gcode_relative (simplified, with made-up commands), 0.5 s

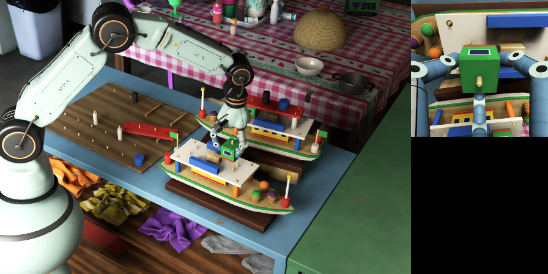R 393 -407 204, -1 1 -100, 51 86 0, 49, tips 0 -33 147, 29 16 146, -27 16 146. Base. Camera -726 -1010 1124, 70 43 -57, 54 -84 3

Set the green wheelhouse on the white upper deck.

G91 G1 X-3.7 Y-12.9 Z-11.7 A0.2 B-0.4 C1.0 S33.8
